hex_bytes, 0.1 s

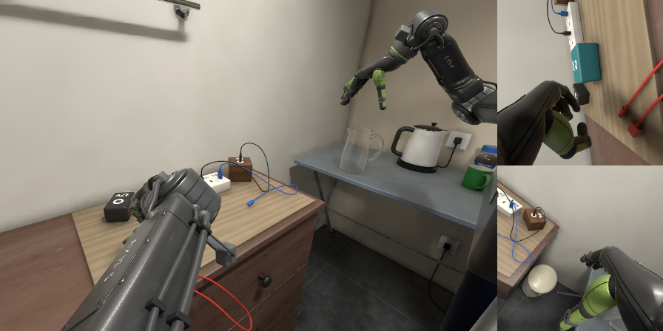R 351 64 707, 0 100 0, -67 0 74, 96, tips 15 -12 123, 21 106 124, 4 106 125, -13 107 122, -28 104 102. L -197 283 343, -75 66 5, -6 0 -100, 10, tips 17 -29 106, 18 -65 107, 6 -43 75, -10 -40 67, -21 -39 59. Base. Camera 378, 2 38 93, 100 -5 0

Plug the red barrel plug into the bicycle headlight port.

80080080080080080000080080080080080080080080080080080080080080080086E80685C80A80280AE56800800800800800800800800800800800800800800800800800800
